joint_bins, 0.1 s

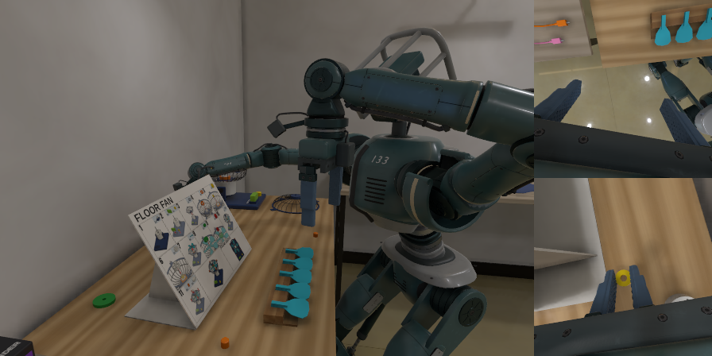R joints 86 47 -94 59 -67 65 123, 618 -322 72, 23 39 -89, 88 -48 2, 19. L joints 150 56 -123 105 -56 101 -2, 380 291 330, 0 -1 -100, -71 -71 0, 110. Torso joints 298. Base. Camera 598 775 507, -24 -94 -23, -97 24 0

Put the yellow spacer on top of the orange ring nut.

135 139 126 144 122 142 117 0 128 128 128 128 128 128 128 255 128 128 128 128
